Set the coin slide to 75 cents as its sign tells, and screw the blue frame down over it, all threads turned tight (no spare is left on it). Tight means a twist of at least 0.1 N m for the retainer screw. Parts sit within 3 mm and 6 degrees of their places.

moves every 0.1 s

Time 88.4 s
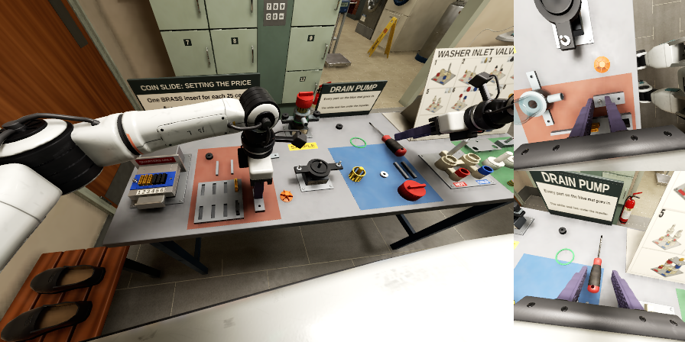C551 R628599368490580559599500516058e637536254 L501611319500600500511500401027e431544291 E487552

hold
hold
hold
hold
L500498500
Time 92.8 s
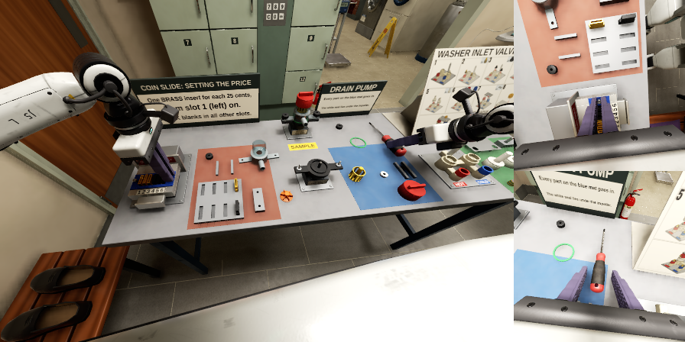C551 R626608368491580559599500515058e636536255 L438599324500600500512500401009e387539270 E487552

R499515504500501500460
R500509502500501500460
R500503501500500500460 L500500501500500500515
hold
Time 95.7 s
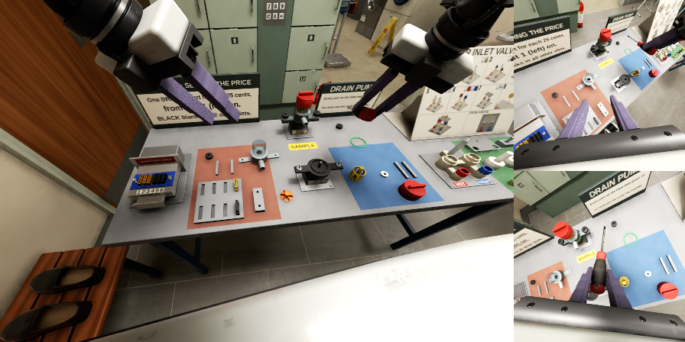C551 R566565350482593532587530462033e628530279 L485550325545583533588466466051e392523273 E487552

R449483489496513512500 L529473503507479490500
R449482489496513512500 L532470502508477490500
R449482490497514513500 L530471502508479490500
R449482490498514513500 L525475502507482492500
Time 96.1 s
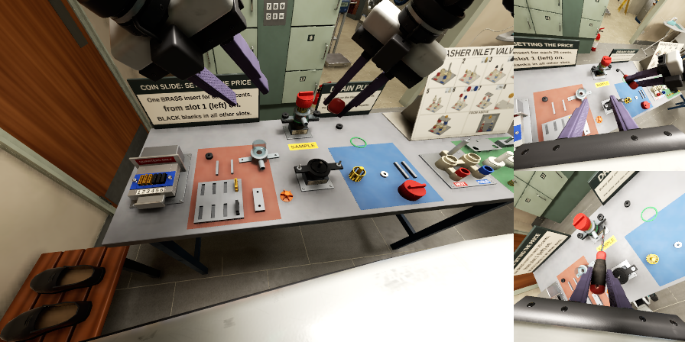C551 R543557345472591531571542443033e621527289 L498538326542572556589456490051e400513276 E487552

R449482490499514513500 L518482502505486494500
R450481491499514513500e483487516 L512488502504490495500
R451481492500514513500 L505494501
R454482492500514513500 L501498500501499499500
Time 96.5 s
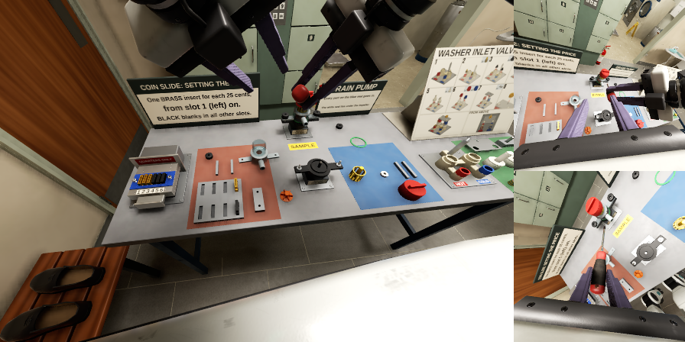C551 R521549341462585537549552430033e613521296 L504532327537566566587450500051e406507278 E487552

R463486493500511510500
R474490495500507507500
R487495498500504504500
hold
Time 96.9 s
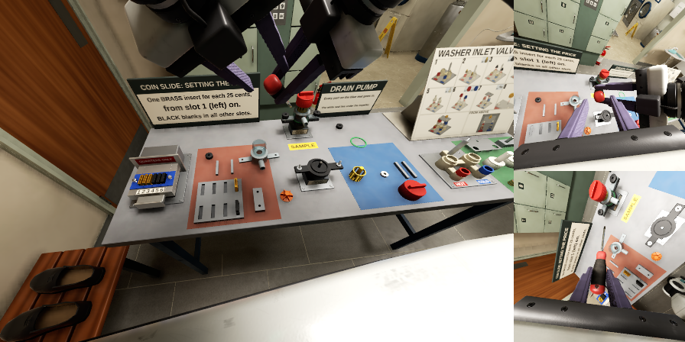C551 R510545339458580542534557425033e607518301 L504532327537565566587450500051e406507278 E487552

R500500500500500501500
hold
hold
hold
R501500500 L503507506
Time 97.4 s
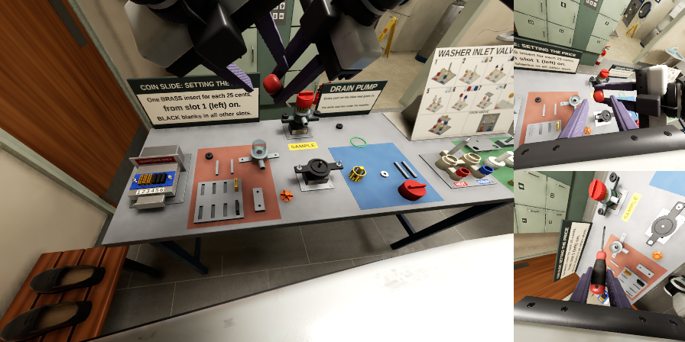C551 R509545339457580542533557425033e607519301 L504532327538565566587450500051e406507278 E487552

L506514513501500499500
L509518518
L510518519501501499500
L510518519
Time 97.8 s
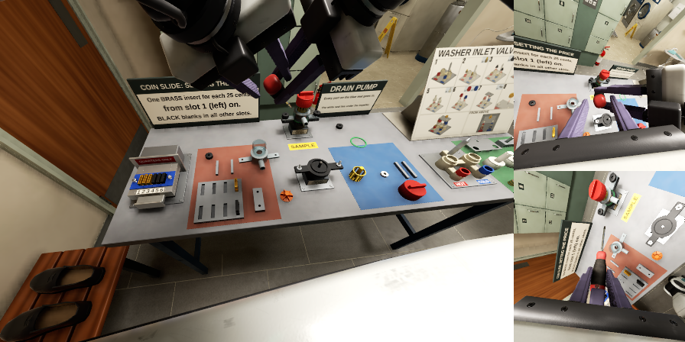C551 R510545339457580542533557425033e607519301 L507539333539564566586449499051e408512281 E487552

L510518519
L510517517
L509513513
L505507508
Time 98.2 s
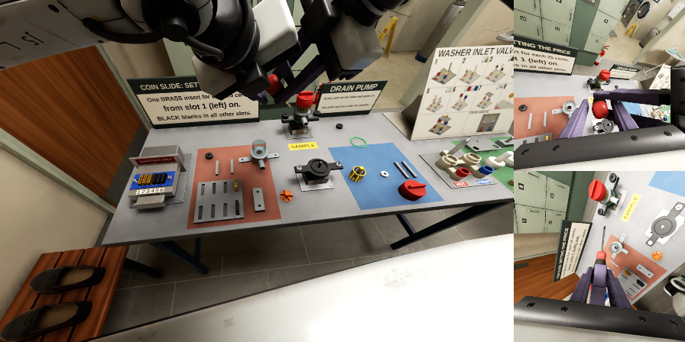C551 R510545339457580542533557425033e607519301 L511546341539564566586449499051e412517284 E487552

L501502502
L499500500
L499500500500500500460
L500500500500500500460
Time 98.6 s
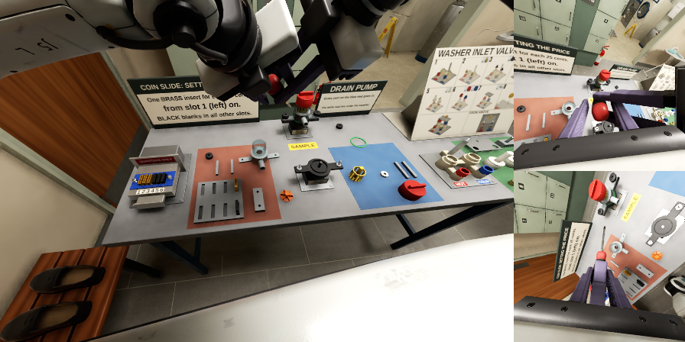C551 R510545339457580542533557425033e607519301 L512546341539564566586449499051e413517284 E487552

L500500500500500500460
hold
hold
L500500500500500500465
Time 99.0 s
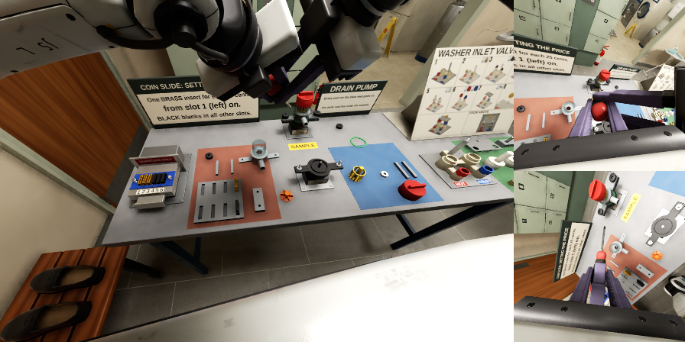C551 R509545339457580542533557425033e607519301 L512546341539564566586449499029e413517284 E487552

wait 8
R500499500500500500521
hold
hold
hold
hold
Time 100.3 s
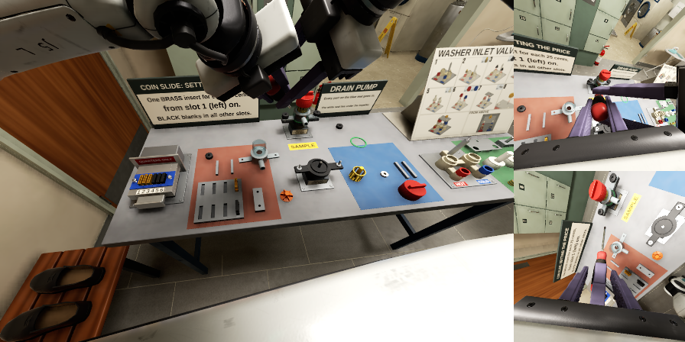C551 R510545339457580542533557425054e607519301 L512547341539564566586449499028e413517284 E487552

hold
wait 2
R503496497
R507487493
R512477488
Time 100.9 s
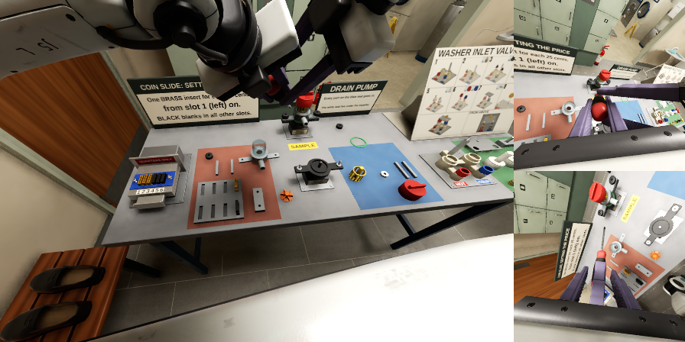C551 R512541337457580542533557425054e608518300 L512546341539564566586449499028e413517284 E487552

R516470484
R516470484 L494499498498500501500
R513476487 L483499496495500503500
R507486492 L470499494491500505500e485491490
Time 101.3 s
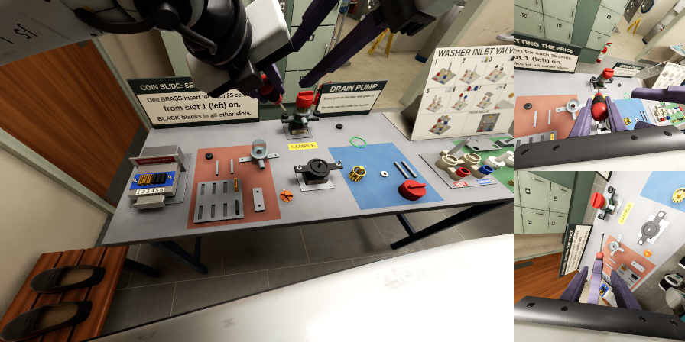C551 R518529331457580542533557425054e611514296 L507546340537569563588452501028e411516283 E487552

R502494497 L459499492488500507500
L452499490483492503500
L449499489477478495500
L448498488474467491500
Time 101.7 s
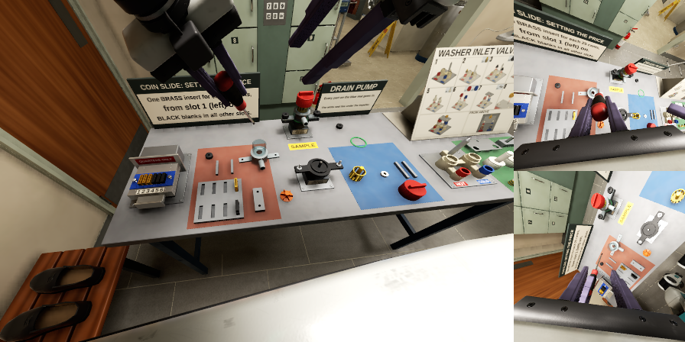C551 R518529330457580542533557425054e611514296 L486546336527584547583455533028e403513278 E487552

L448498488474462491500
L448498489475460492500
L448498489476458494500
L448499488478458497500
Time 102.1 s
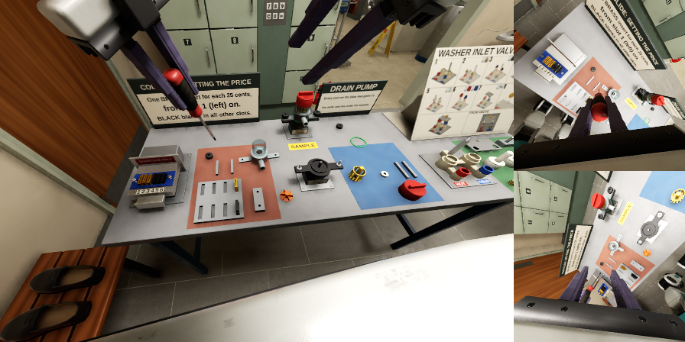C551 R518529331457580542533557425054e611514296 L463545331515595526541470586028e398511274 E487552

L448501488480457500500e494489491
L450509489482457502500e494485488
L455520490484457503500e493484486
L464527492488466504500e493493490
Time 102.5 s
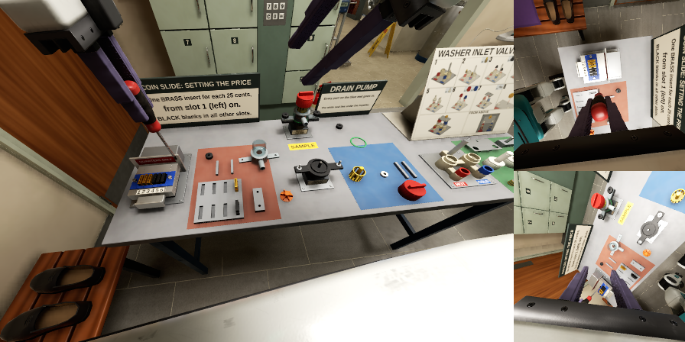C551 R518529331457580542533557425054e611514296 L443551326503600505481495598028e395506268 E487552

L474527495493484504500e493504496
L485524497496496503500e494509499
L494518498498500501500e496507500
L500511499
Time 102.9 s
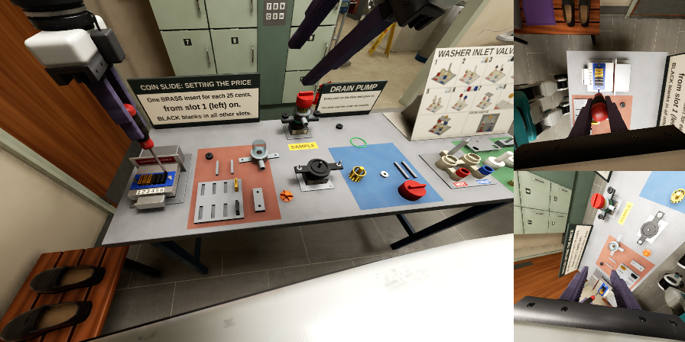C551 R518529331457580542533557425054e611514296 L437560325500600500473500596028e392508267 E487552

hold
hold
hold
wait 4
L500502501
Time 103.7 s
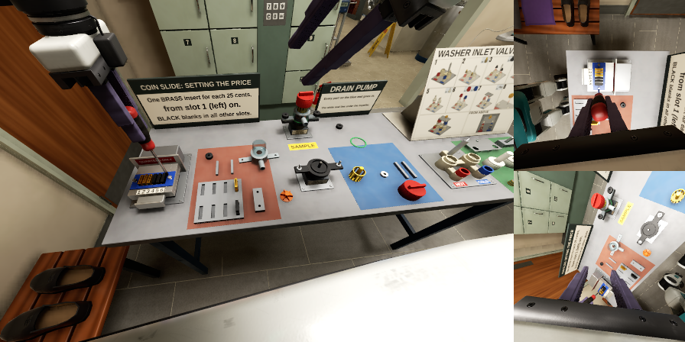C551 R518529331457580542533557425054e611514296 L438561325500600500474500596028e392509267 E487552

L500504501
L500505500
L500505500
L500505500
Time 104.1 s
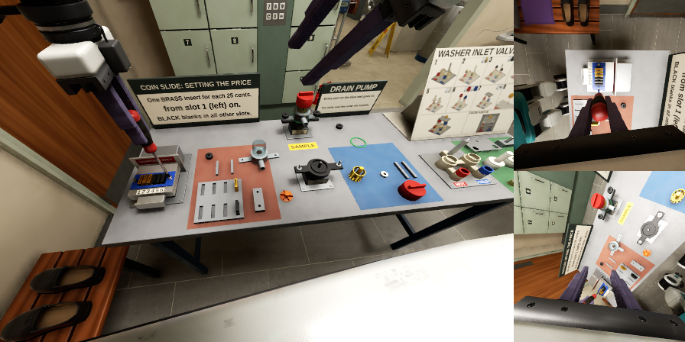C551 R518529331457580542533557425054e611514296 L438563325500600500474500596028e391509268 E487552

L500504500
L500504500
hold
hold
L500505501500524500500
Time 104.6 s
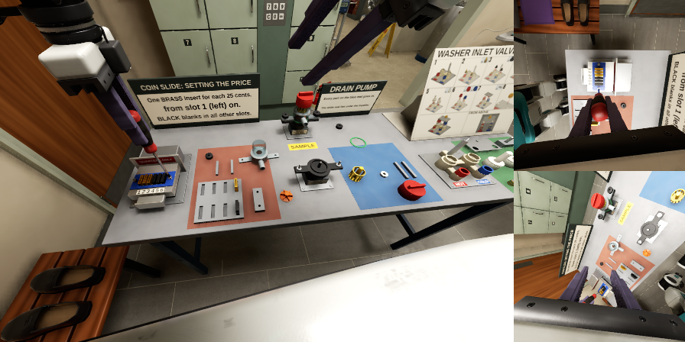C551 R518529331457580542533557425054e611514296 L438563325500600500474500596028e391510268 E487552

L500505501500548500500
L501505501500557500500
L501504501500557500500
L501504501500557500500
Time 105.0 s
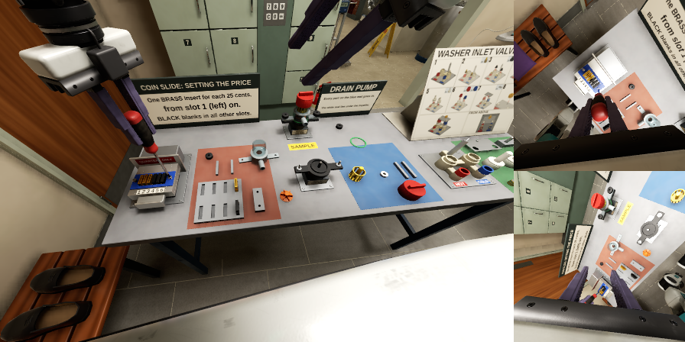C551 R518529331457580542533557425054e611514296 L438563325500600500548500588028e391513269 E487552

L501504501500558500500
L501504500500558500500
L501504500500558500500
L501504499500558500500e499503500
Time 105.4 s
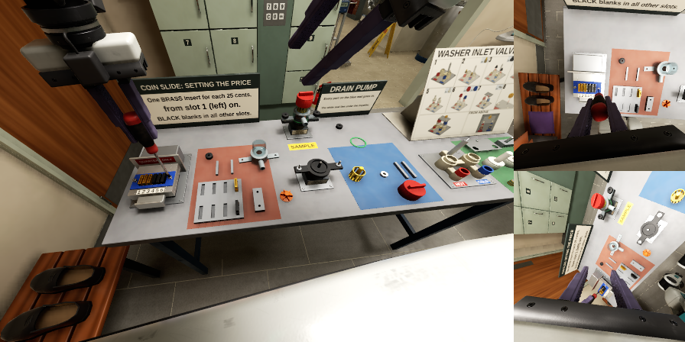C551 R518529331457580542533557425054e611514296 L439563325500600500598500521028e391516270 E487552

L500504499500558500500e499495497
L500504499500557500500e498497497
L499504499500557500500e498503499
L499504499500558500500e498507501
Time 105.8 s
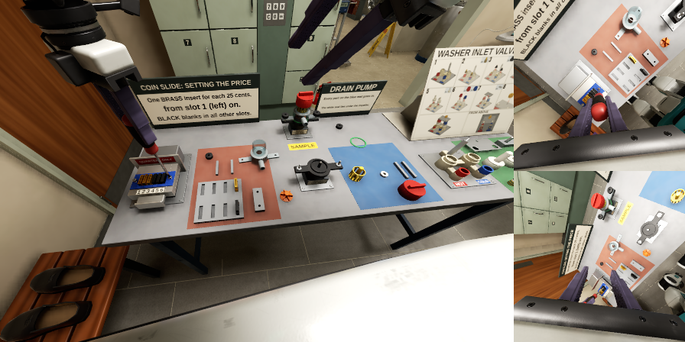C551 R518529331457580542533557425054e611514296 L439563324500600500580500440028e391514270 E487552

L499504499500558500500e498501499
L499504499500558500500e498497497
L498504500499558500500e498501498
L498504500499558500500e499505501
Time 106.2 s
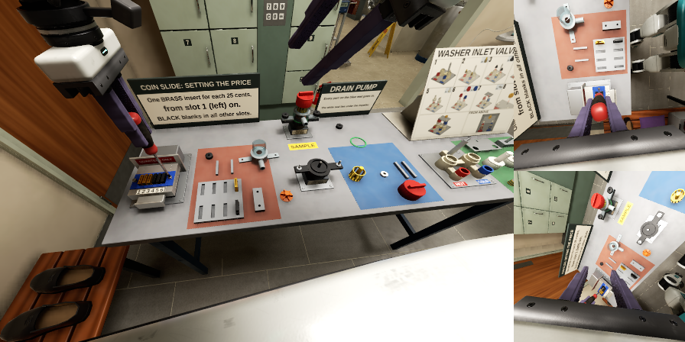C551 R518529331457580542533557425054e611514296 L439563324500600500507500400028e390514269 E487552

L498504500499558500500e499505501
L498504500500557500500e499498498
L498504500500557500500e498500498
L498504501500558500500e498505500
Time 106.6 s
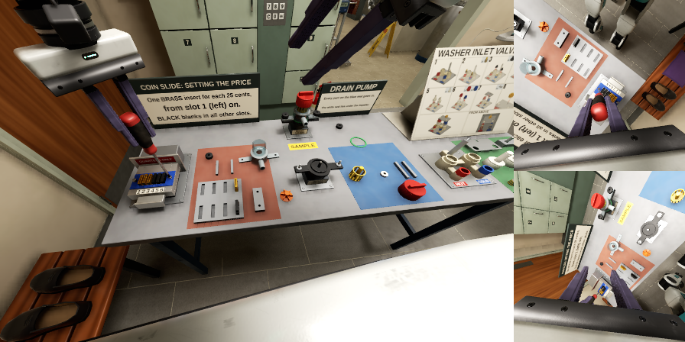C551 R518529331457580542533557425054e611514296 L438563324500600500429500429028e390515269 E487552

L498503501500554500500e500505502
L499500501500534501500
L500496501500509501500e502491498
L500495500500478501500e502484496
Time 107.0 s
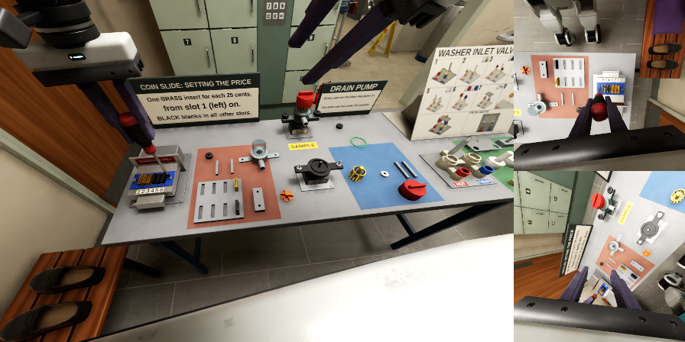C551 R518529331457580542533557425054e611513296 L438563324500600500404500472028e391514269 E487552

L500497499501453500500e501487496
L502499499500443500500
L501500500500441500500
L502500500500441500500e501491497
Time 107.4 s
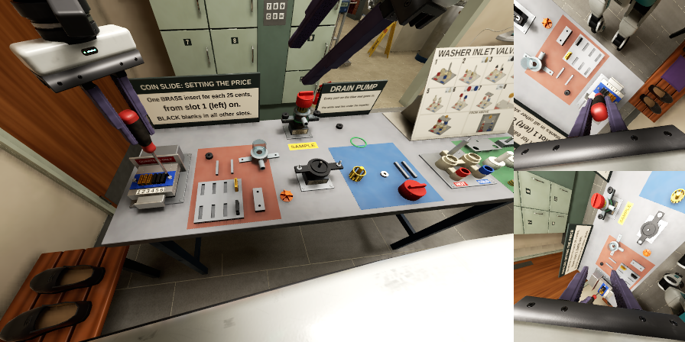C551 R518529331457580542533557425054e611514296 L438562324499600500452500412028e391510267 E487552

L502500500501441500500
L502499501501440500500
L501500501500440499500
L501500501500441499500e503491497
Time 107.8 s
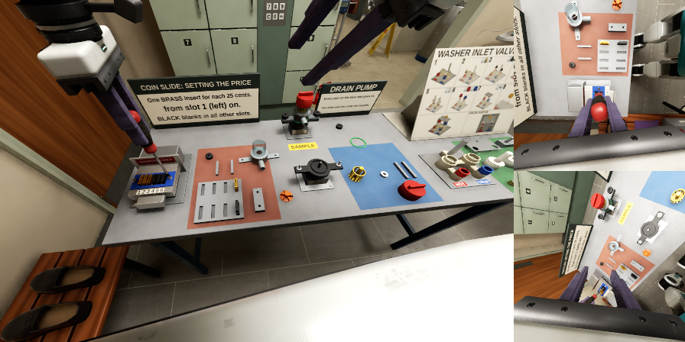C551 R518529331457580542533557425054e611514296 L439563324500600500538500407028e392507267 E487552

L501499501500441500500
L501499501500440501500
L500500502501440500500
R500500500 L499500502501441500500e503489496
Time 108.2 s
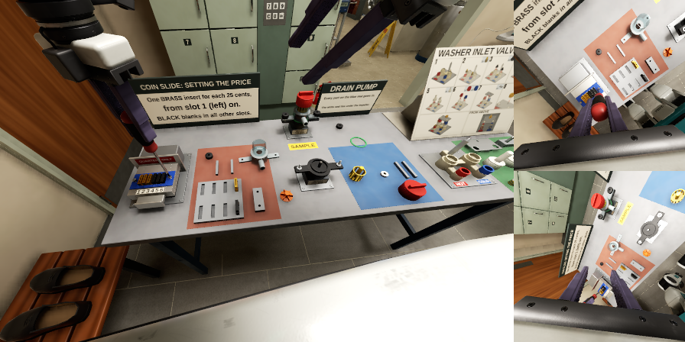C551 R518529331457580542533557425054e611513296 L439562325500600500596500471028e393503265 E487552

L499500501500441500500
L499499501500440500500
L499499501500440500500
L499500501500441500500
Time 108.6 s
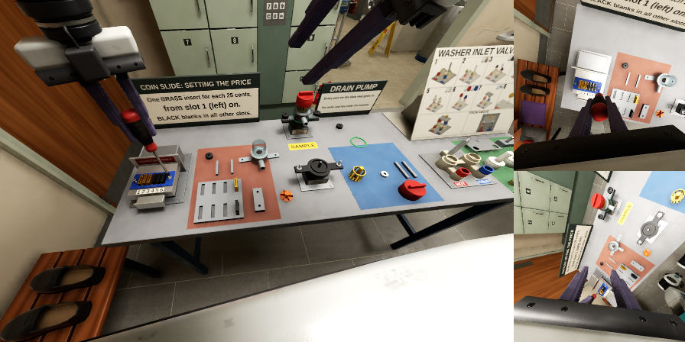C551 R518529330457580542533557425054e611514296 L439562325500600500582500557028e395499264 E487552

L499500500500441500500
L499500500500441500500
L498499500500441501500
L498500499500440500500
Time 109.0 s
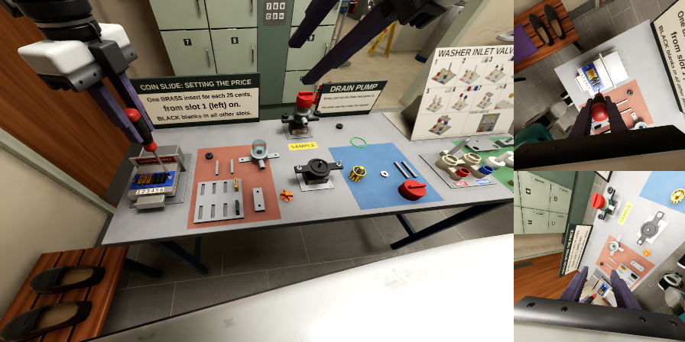C551 R518529330457580542533557425054e611514296 L438562325500600500508500600028e397495263 E487552

L499500499500444500500
L500501499500465500500
L500501500
L500504500
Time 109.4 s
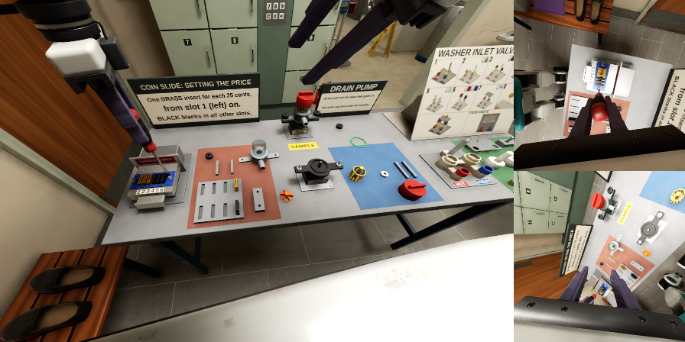C551 R518529330457580542533557425054e611514296 L438562325500600500456500590028e398492261 E487552

L500506500500500500500
L499505500
hold
L499505501
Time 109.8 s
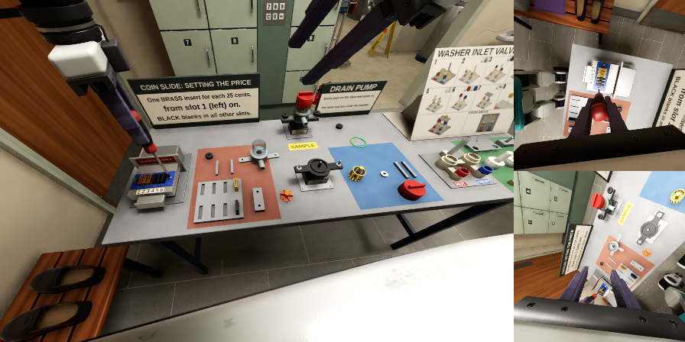C551 R518529331457580542533557425054e611514296 L438563325500600500456500590028e397493262 E487552

hold
L500505501500504500500
L500505501500525500500
L501505501500547500500
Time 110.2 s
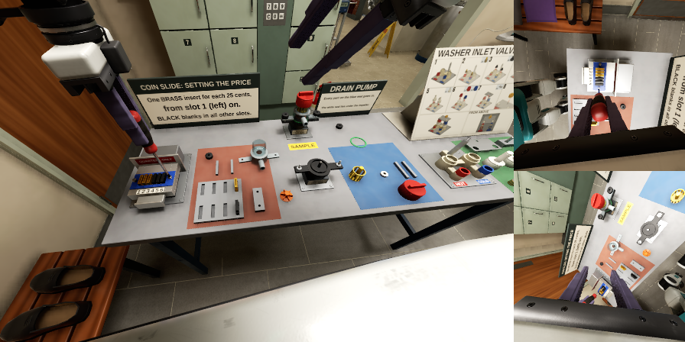C551 R518529331457580542533557425054e611514296 L438563325500600500479500598028e397494262 E487552

L501504501500558500500e494510503
L501504501500560499500e495510504
L501504501500561499500e494512504
L501504500500561499500e494512503
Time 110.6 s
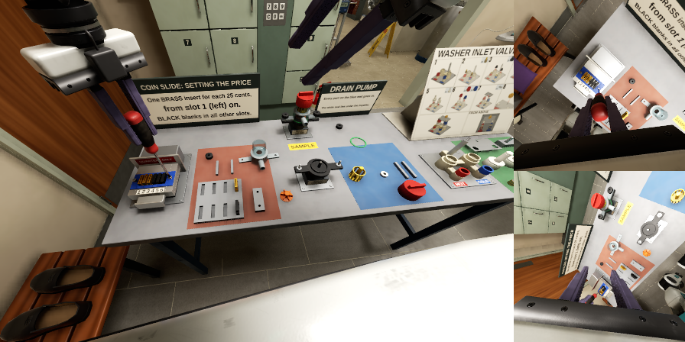C551 R518529331457580542533557425054e611514296 L439563325499600500563501578028e395498264 E487552

L501504500500560499500
L501504499500560499500
L501504499500560499500
L501504499500561499500
